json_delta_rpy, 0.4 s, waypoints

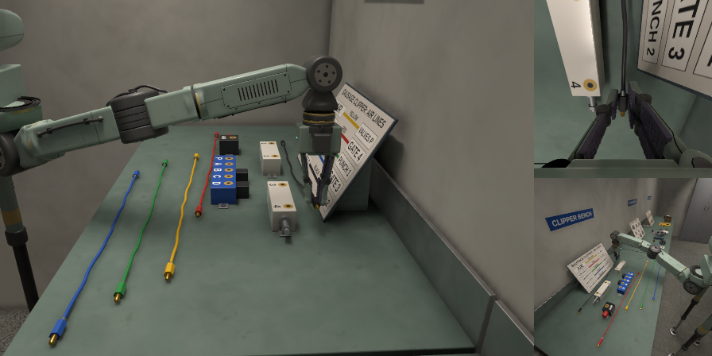R 891 -175 81, 0 -9 -100, 100 1 0, 14. Base. Camera 720 -985 452, 8 92 -38, 100 -8 2

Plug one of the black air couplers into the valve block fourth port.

{"arm": {"position": {"x": 0.8, "y": -0.2, "z": 12.9}, "rotation": {"roll": -1.6, "pitch": -7.8, "yaw": 2.4}, "grip": 0.00}, "base": {"forward": -0.1, "left": 0.1, "turn_left": 0.0}}
